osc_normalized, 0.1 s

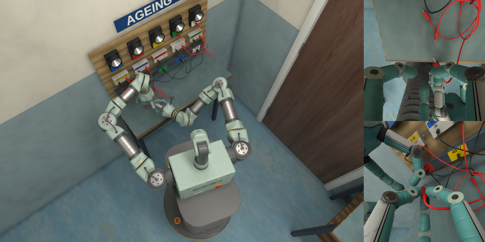R 536 108 964, 79 60 -12, 16 -40 -90, 7, tips 0 -13 146, 10 5 146, -9 6 147. L 533 142 982, 0 0 -100, 76 -65 1, 30, tips 0 23 132, 19 -11 133, -20 -12 133. Base. Camera -291 160 2298, 44 -12 -89, -32 -95 -3

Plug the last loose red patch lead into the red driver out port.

[0.000, 0.000, 0.000, 0.000, 0.000, 0.000, 1.00, 0.000, 0.000, 0.000, 0.000, 0.000, 0.000, 0.000, 0.000, 0.000, 0.027, 0.034, -0.088, -0.002, 0.000, 0.260, 0.58, 0.000, 0.000, 0.000, 0.000, 0.000, 0.000, 0.000, 0.000, 0.000, 0.000, 0.000, 0.000]
